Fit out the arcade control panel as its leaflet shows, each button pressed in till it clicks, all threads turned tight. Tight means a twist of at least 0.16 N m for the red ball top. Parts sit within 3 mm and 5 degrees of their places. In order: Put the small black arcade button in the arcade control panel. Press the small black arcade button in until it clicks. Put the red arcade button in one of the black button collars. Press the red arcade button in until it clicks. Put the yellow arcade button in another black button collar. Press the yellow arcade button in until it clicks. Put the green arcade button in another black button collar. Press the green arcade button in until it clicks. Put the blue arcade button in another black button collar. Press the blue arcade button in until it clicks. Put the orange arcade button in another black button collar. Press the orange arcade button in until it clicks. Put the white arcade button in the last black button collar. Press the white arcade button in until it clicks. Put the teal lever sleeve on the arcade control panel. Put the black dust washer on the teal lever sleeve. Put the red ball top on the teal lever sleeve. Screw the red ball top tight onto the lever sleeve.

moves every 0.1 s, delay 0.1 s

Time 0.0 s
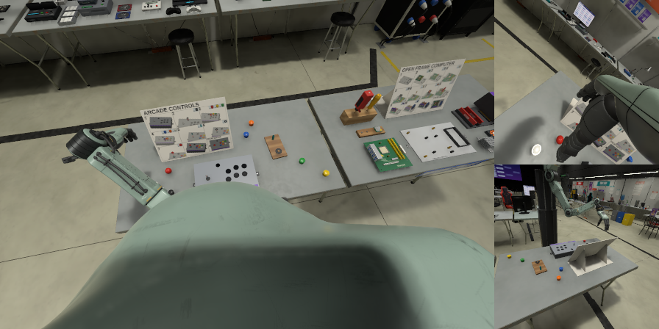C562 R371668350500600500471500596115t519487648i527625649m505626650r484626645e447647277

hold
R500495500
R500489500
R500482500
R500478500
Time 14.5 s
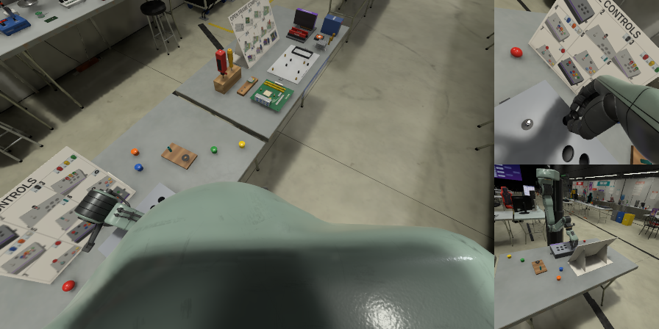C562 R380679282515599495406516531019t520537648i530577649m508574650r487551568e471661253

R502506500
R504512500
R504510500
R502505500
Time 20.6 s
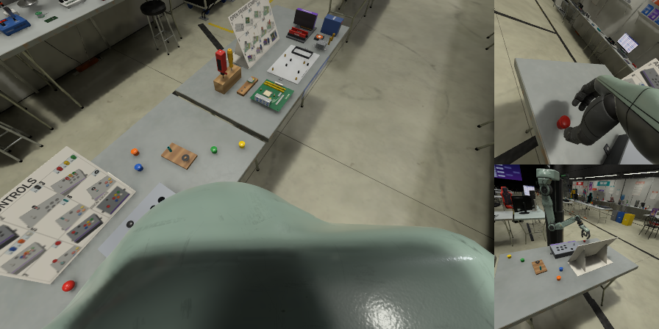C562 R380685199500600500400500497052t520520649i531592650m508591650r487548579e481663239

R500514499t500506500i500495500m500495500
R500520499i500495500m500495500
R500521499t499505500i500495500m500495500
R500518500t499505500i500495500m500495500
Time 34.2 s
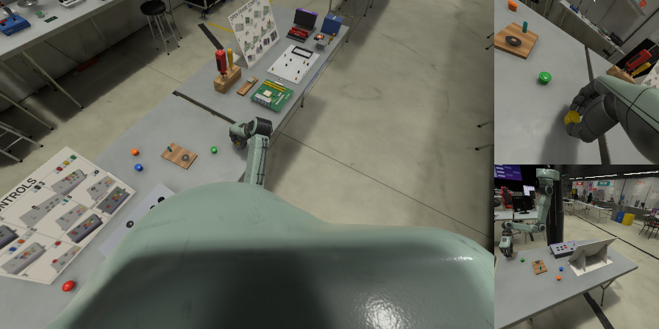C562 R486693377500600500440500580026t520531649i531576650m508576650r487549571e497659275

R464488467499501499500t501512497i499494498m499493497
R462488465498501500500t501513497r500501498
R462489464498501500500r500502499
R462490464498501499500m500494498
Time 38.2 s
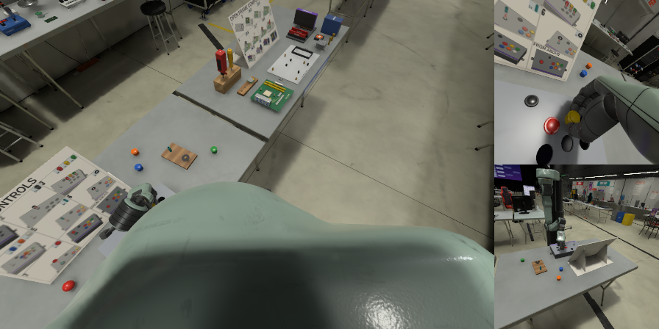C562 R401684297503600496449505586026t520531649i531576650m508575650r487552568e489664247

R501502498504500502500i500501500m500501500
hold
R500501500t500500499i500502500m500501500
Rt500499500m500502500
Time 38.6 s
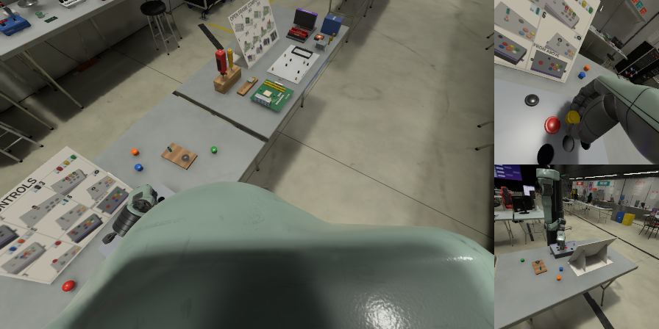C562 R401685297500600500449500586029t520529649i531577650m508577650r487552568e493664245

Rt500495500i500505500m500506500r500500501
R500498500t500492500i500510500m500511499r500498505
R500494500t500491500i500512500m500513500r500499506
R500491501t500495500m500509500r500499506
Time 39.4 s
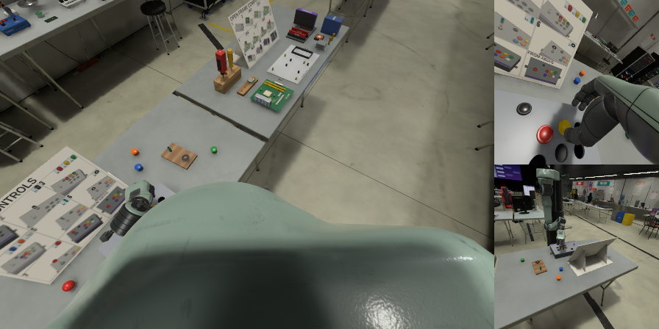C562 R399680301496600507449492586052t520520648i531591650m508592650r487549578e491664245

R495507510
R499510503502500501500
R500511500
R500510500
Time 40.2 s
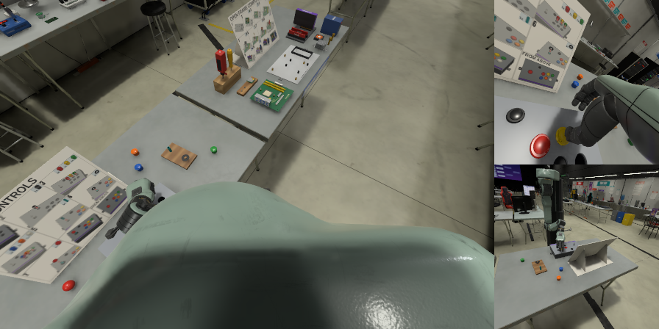C562 R396683305493599511449487585050t519522648i531591650m508592650r487548579e493664245

R500508501t501497501
R500501501t501497501
R501493502
R506489507t500497501
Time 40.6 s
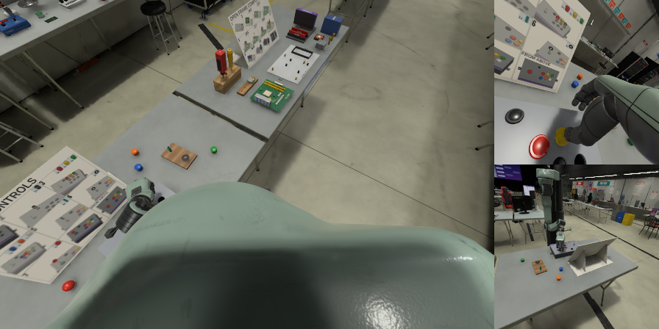C562 R397682305493599511450487585052t520520649i531591650m508592650r487548579e493664245

R513489514t500501500
R522494524500500500500
R528498534
R531501539499500499500
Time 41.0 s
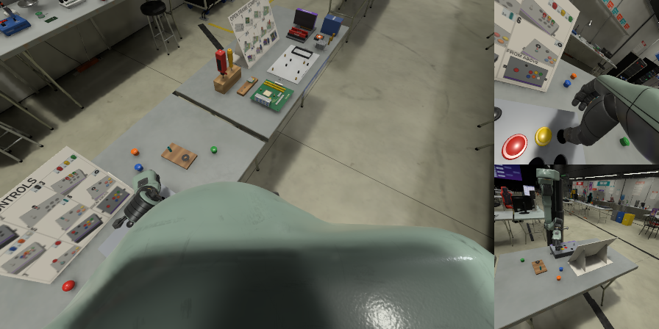C562 R404679314493599511449487585052t520520649i531591650m508592650r487548579e493664245

R532502539498500499500
R533503540498500498500
R534504541498500498500
R534504541498500498500
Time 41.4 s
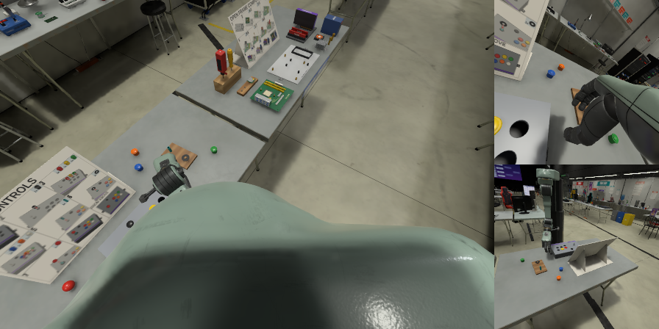C562 R419680331495600508448491585052t520520649i531591650m508592650r487548579e493664245

R534504542498500497500
R534505542498500497500
R534505541498500498500
R534504541498501498500
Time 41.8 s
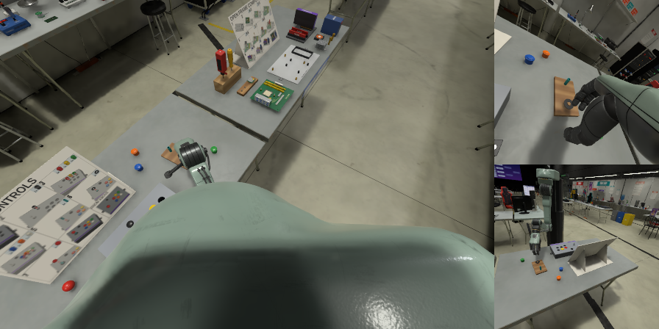C562 R435682350498600503448496585052t520520649i531591650m508592650r487548579e489663253

R533504540498501498500
R531505538499500498500
R529505535
R522503526500500499500
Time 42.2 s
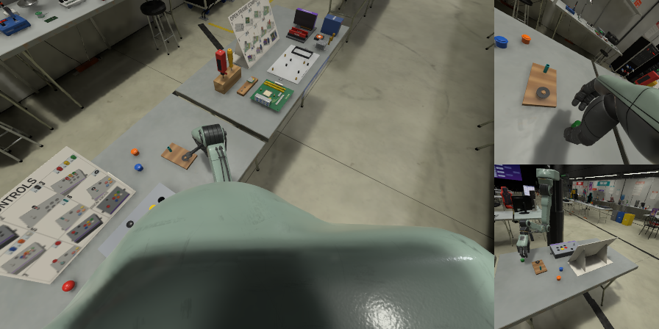C562 R449684367500600500448500585052t520520649i531591650m508592650r487548579e488661266

R515502517
R508501509
hold
hold
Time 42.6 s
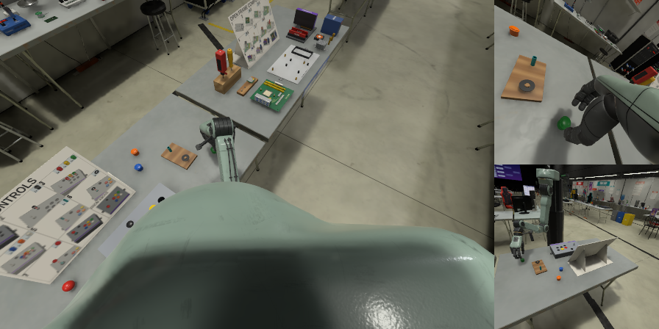C562 R455685374500600500448500585052t520520649i531591650m508592650r487548579e488660272

hold
hold
R500506500t500504500i500497500m500497500
R500514500t500505500i500495500m500495500
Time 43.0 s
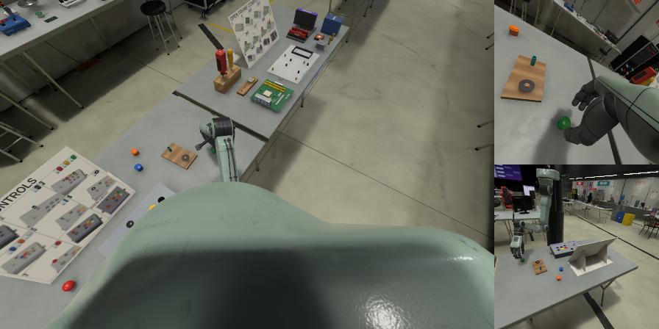C562 R455685374500600500448500585052t520520649i531591650m508592650r487548579e488660272

R500519500t499505500m500495500
R500521500t499505500i500495500m500495500
R500518500t500504500i500495500m500495500
R500514500t500505500i500495500m500495500
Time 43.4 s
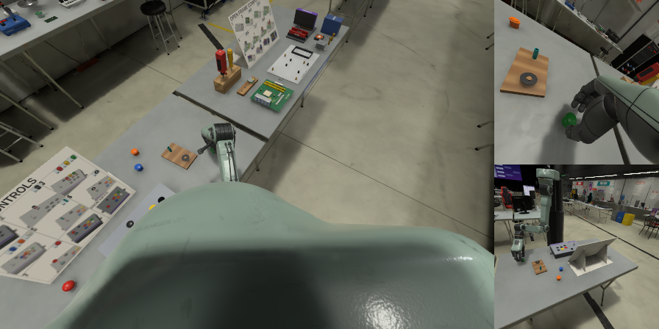C562 R455694374500600500448500585039t519527649i531585650m508585650r487548579e489661270

R500507500t500505500i500495500m500495500
Rt500505500i500495500m500495500
Rt500505500i500495500m500495500
Rt500501500i499495500m500495500
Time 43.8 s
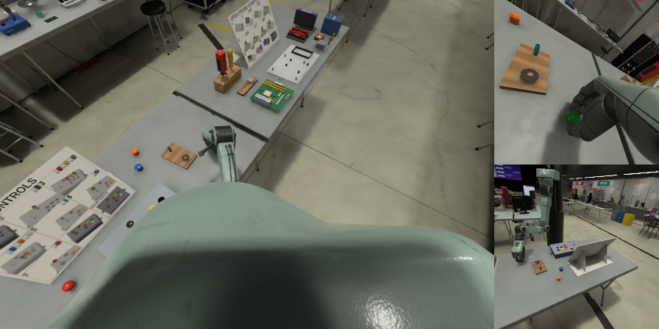C562 R455696374500600500448500585028t519531649i531579650m508579650r487548579e489661269

Rt500504499i499499500m500499500
Rt501510498i499498499m500498499r500500498
Rt501515496i499496498m500496497r500500496
hold
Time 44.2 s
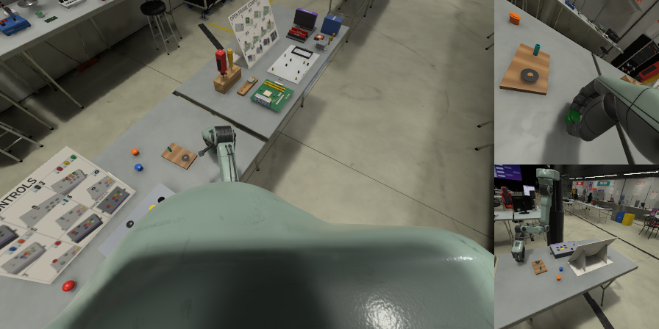C562 R455696374500600500448500585027t520533649i531578650m508579650r487548578e489661269

Rt501513497i499492498m500493498r500500496
Rr500500497
Rr500500497
Rr500501497
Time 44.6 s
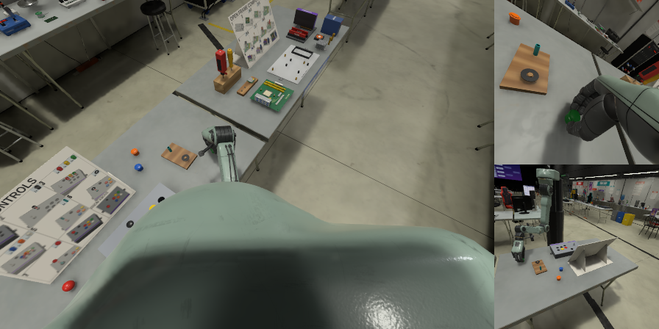C562 R455696374500600500448500585026t520533649i531578650m508578650r487548573e489661269

R500499499
R496494494r500501497
R491489487
R483485477500501500500r500501497
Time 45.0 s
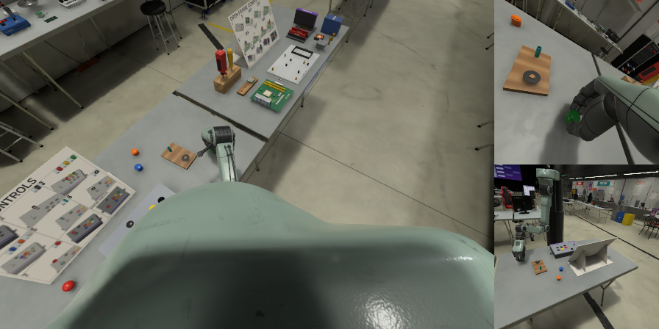C562 R454695372500600500448500585026t520533649i531578650m508578650r487550570e489661268

R477484468499501500500
R473485463498501499500
R471486461497502499500r500502499
R471486460496502499500
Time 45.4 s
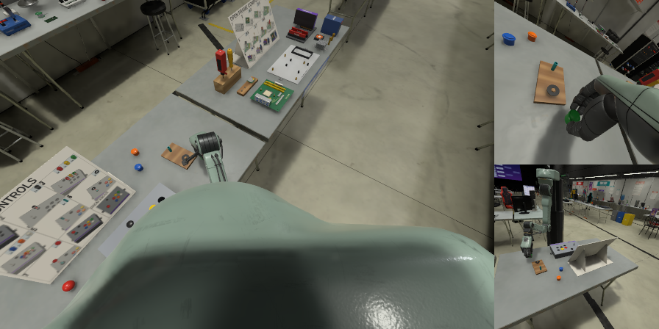C562 R443688358501600499449502586026t520533649i531578650m508578650r487550568e488662260

R471487460496503498500
R470487460496503498500
R469488459495503498500
R469489459495503498500
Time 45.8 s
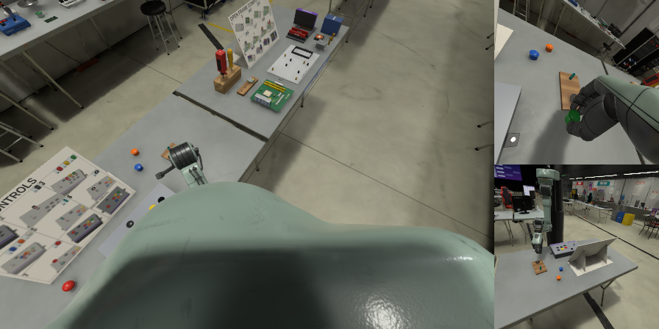C562 R430682339504600494454507588026t520533649i531578650m508578650r487552567e487663255

R469490460495502499500
R469491460496502499500
R470492460497502499500
R472495462497502499500
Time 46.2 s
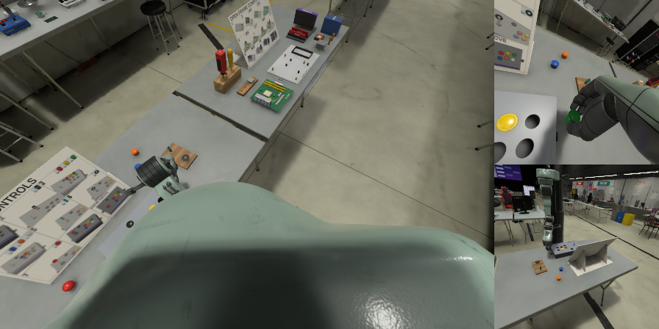C562 R417677321506599489458513590026t520533649i531578650m508578650r487552567e484663253

R475498466497501499500
R482504475
R489507486
R495505494
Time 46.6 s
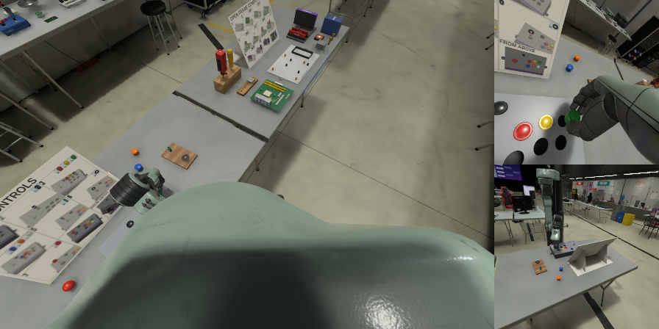C562 R407678308507599487459515590026t520533649i531578650m508578650r487552567e481663252

hold
R500501500
hold
R500500500
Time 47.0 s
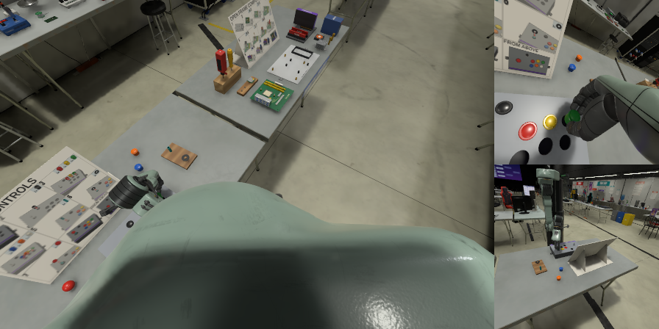C562 R406679307507599486459516590026t520533649i531578650m508578650r487552567e481663252

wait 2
R501506498
R502512497
R502510498
R500504500
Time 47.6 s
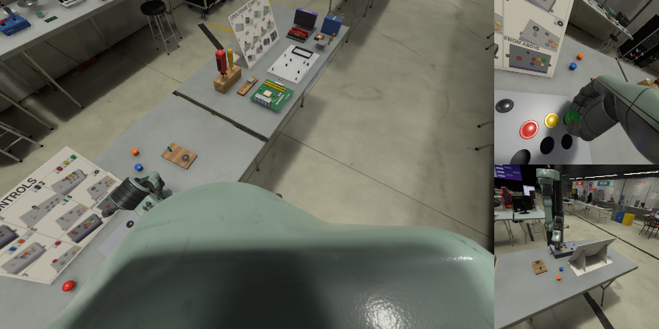C562 R407681306507599486459516590026t520533649i531578650m508578650r487552567e483663251

R499502502
R499502502501500501500
R500503500505500502500
R502503497508500504500
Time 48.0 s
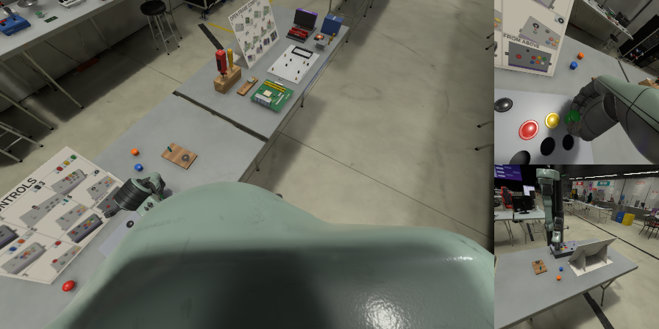C562 R407683306506599486459515590026t520533649i531578650m508578650r487552567e484663250

R502502497506500503500t500513497i500494499m499494497
hold
hold
hold
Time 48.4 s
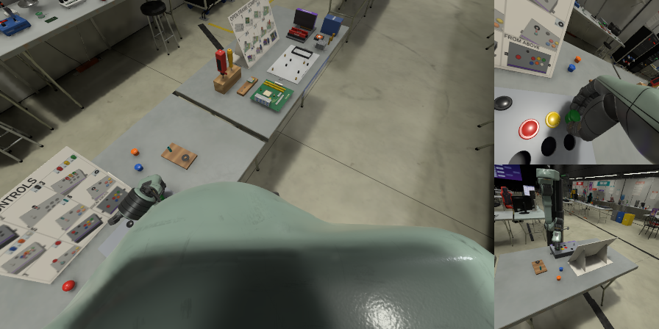C562 R407684306503600494458506591025t519533649i532577650m508578650r487552567e489664247

hold
R501501498503500502500t500507499i499497499m500497499
R501502497506500503500t501500500i499500500m500499500
R501502498t500499500i500501500m500501500
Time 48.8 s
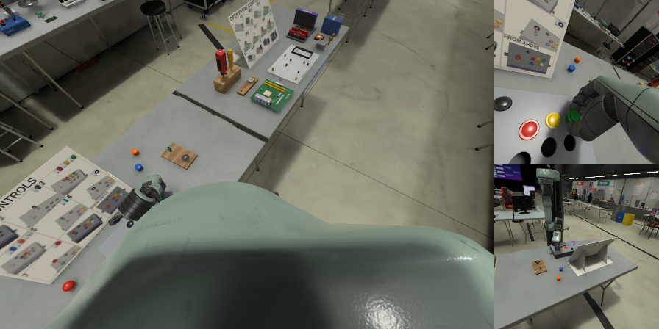C562 R407684306502600496458504591026t519533649i532577650m507578649r487552567e491664246

R501502500502500501500
Rt500500499i500501500m500501500
R500501500t500499500i500502500m500501500
R500499500t500495500i500506500m500505500r500500501
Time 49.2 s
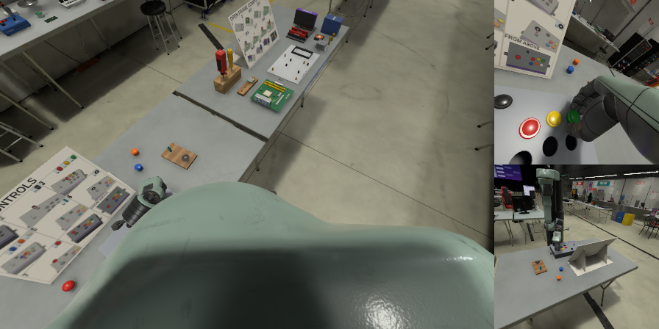C562 R407685306500600501458499591029t519531649i532579650m507579650r487552567e494664244

R500497500t500493500i500509500m500508500r500498505
R500494500t500491500i499510500m500511500r500498506
R499491501i499507500m501508500r500499506
R497489507503500501500r500499506
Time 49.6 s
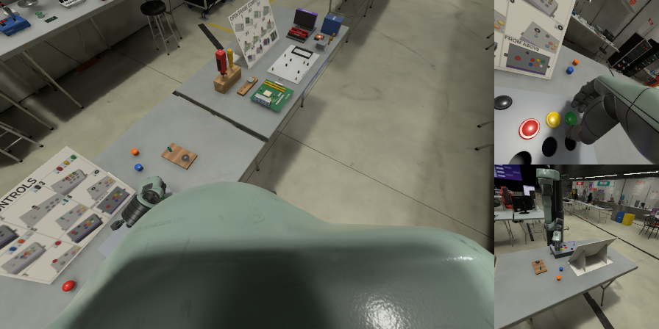C562 R407684306500600501458499591044t519524649i531588650m507587650r487550571e493664245

R495490514507500503500r500499506
R494495518508500504500r500498505
R494502518507500504500t501500500
R497507511505500502500
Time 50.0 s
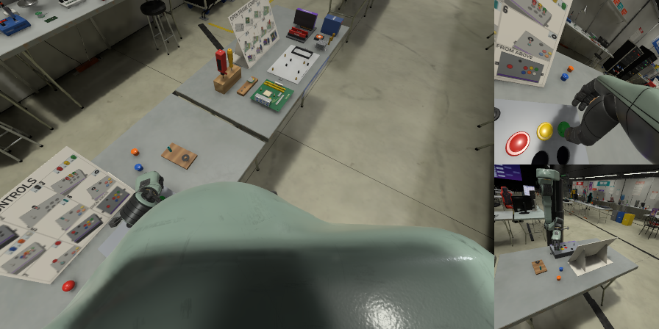C562 R405680311496600508458491590052t519521649i531591650m508592650r487549579e492664245

R499510503
R500511500
R501511500
R500511500
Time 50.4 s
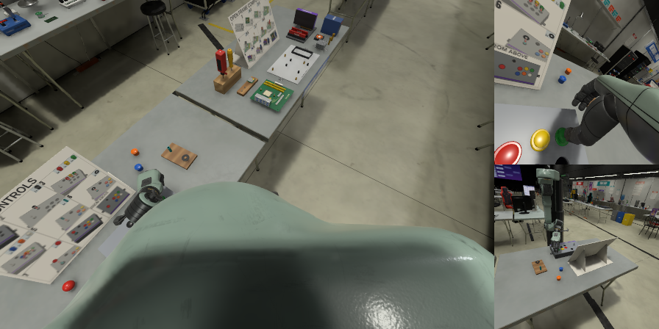C562 R404682315494599513459486590052t519521649i531591650m508592650r487548580e493664245

hold
hold
Rt501499500
R501509501
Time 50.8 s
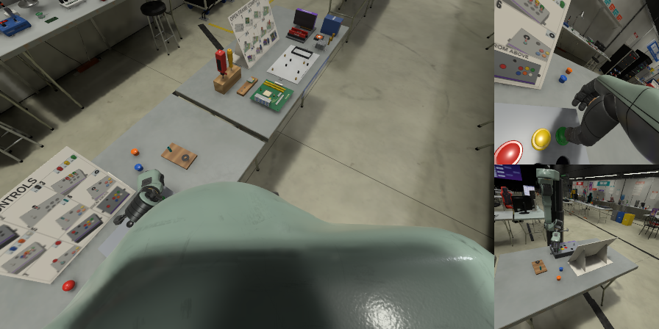C562 R403683315494599512458487590051t519521648i531591650m508592650r487548580e493664245

R501501501t501498501
R499493501
R493488506
R487489511t500501500
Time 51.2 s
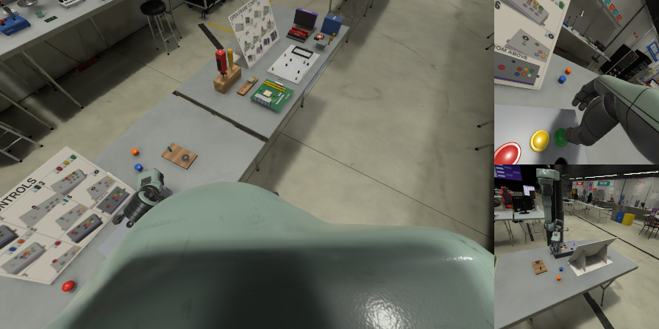C562 R404681315495599512459487590053t520520649i531591650m508592650r487548580e493664245

R478495520499500500500
R470501529498500499500
R464504534497500498500
R462506535495499498500
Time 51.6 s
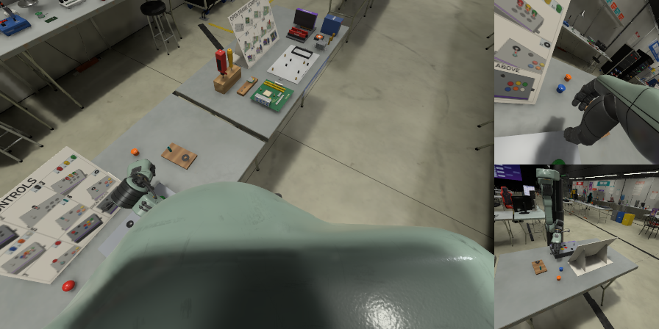C562 R392680325496599510458489590052t520520649i531591650m508592650r487548580e481663252

R462506535495499498500
R463507535495500498500
R465507533496500499500
R470506529498500500500
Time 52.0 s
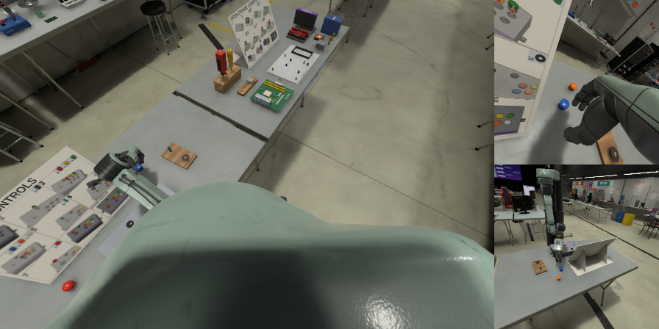C562 R376683340500600501457499591052t520520649i531591650m508592650r487548580e461656266

R477505521
R485503514
R493501507
hold
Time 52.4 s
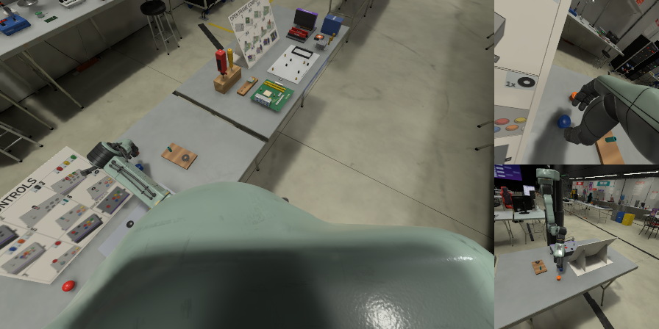C562 R367685349500600500457500590052t520521649i531591650m508592650r487548580e452650275

hold
hold
hold
R500507500t500504500i500495500m500497500
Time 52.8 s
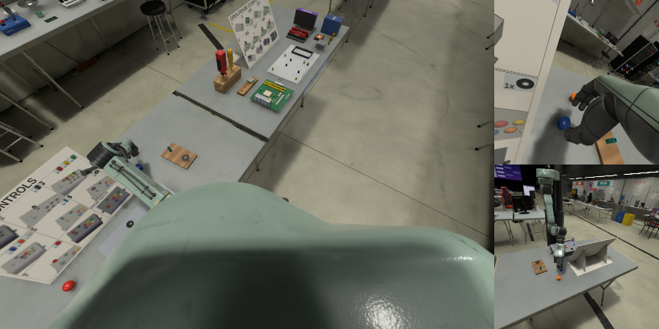C562 R367685349500600500457500590052t520521649i531591650m508592650r487548580e451650275

R500514500t500506500i500494500m500495500
R500519500i500494500m500495500
R500521500t500505500i500493500m500495500
R500518500500500500500t500505500i500493500m500495500
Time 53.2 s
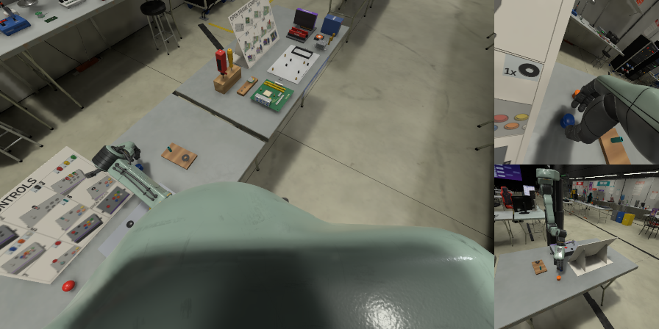C562 R367692349500600500457500590041t520526649i531585650m508587650r487548580e452651274

R500513500t500505500i500493500m500495500
R500507500t499505499i500493499m500495500
Rt499505499i500493499m500495500
Rt500500499i500499500m500495500
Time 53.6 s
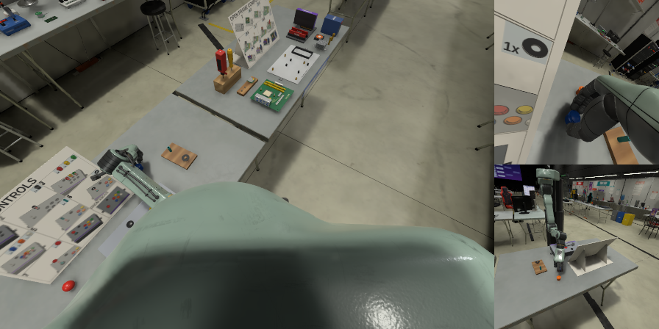C562 R367696349500600500457500590029t519531649i531577650m508580650r487548580e453651274

Rt501500500m500495500
Rt501504499i499497499m500499499
Rt501510499i499495499m500499499r500501497
Rt500511498r500500496
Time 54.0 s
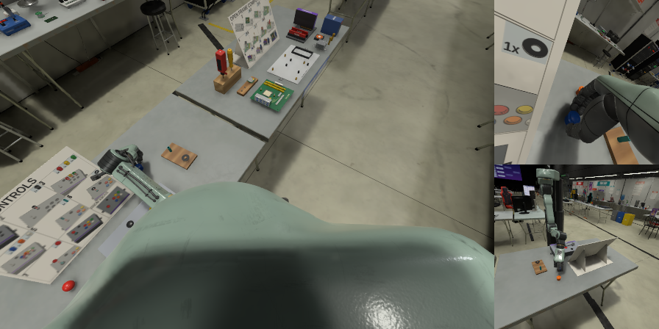C562 R367696349500600500457500590028t520530649i531576650m508578650r487548580e453651274

Ri499495499m500497499
Ri499494498r500500497
Rr500500497
Rr500500497
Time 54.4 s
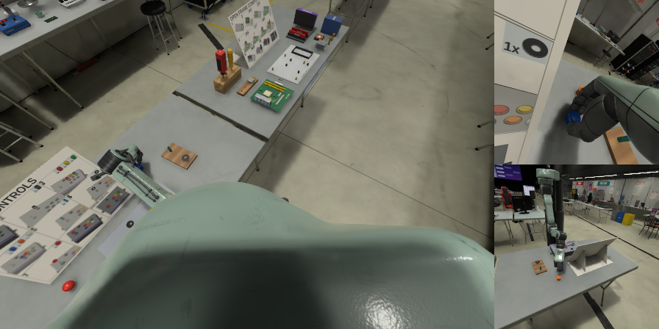C562 R367696349500600500457500590026t519532648i531576650m508579650r487548575e453651274

Rr500501497
R501499499t501509498m499496498r500501497
R501494498r500501497
R501489497500499500500t501510498r500501497
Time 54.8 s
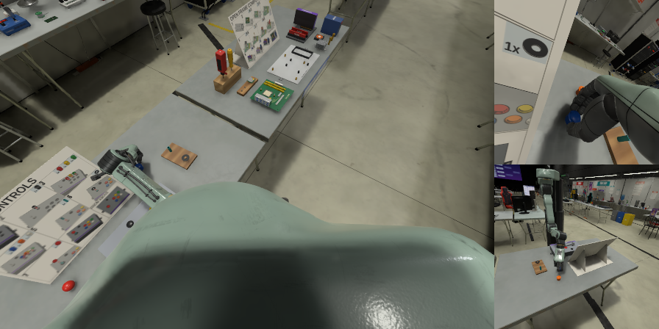C562 R367696349500600500457500590026t519532648i531576650m508578649r487549571e453651274

R504484493500493499500m500496499
R507482487499488498500i499494498r500501498
R511481481499485498500t501511498r500502499
R514482476499484498500t501512497i499493498
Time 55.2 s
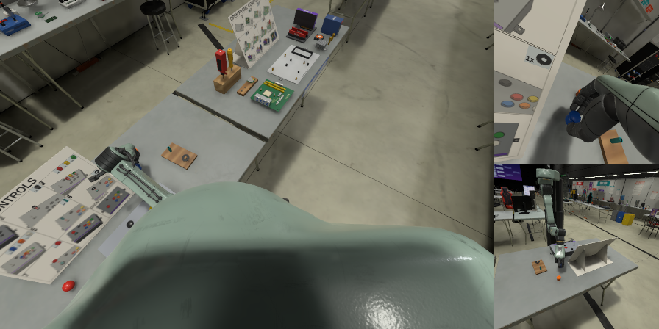C562 R369689344501600500446501584026t519532649i531576650m508578649r487551568e455652272

R516485472499484498500t501513497m500495498
R516487470498483498500
R516489469498482498500
R516491469498482498500
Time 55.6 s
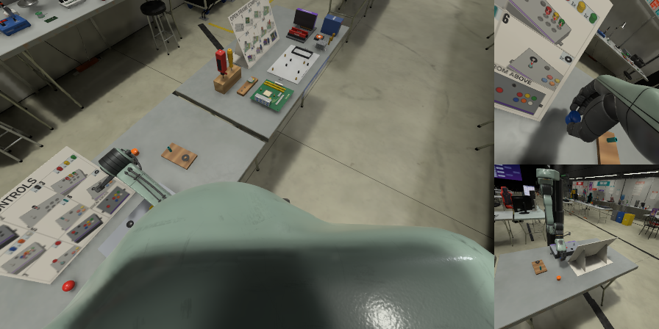C562 R376682332504600500426503568026t518532648i531576650m508578649r487552568e462656268

R517492469498482497500
R517493469498481497500
R517494468498481498500
R517494468498481498500
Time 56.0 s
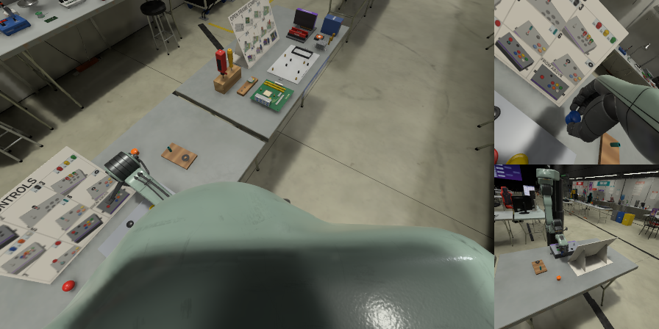C562 R384679318507600501410506544026t518532648i531576650m508578649r487552568e469659263

R517495468498482497500
R517496468498482497500
R517496468498481497500
R517496468498482497500
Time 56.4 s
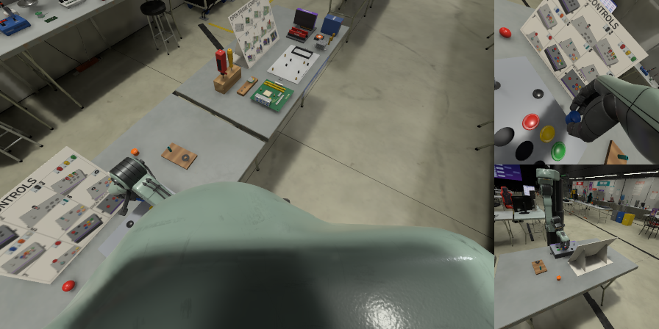C562 R392676303510599502402510517026t518532648i531576650m508578649r487552568e474661259

R517498467498482497500
R517499467498482498500
R517500469498483498500
R516501471498484497500
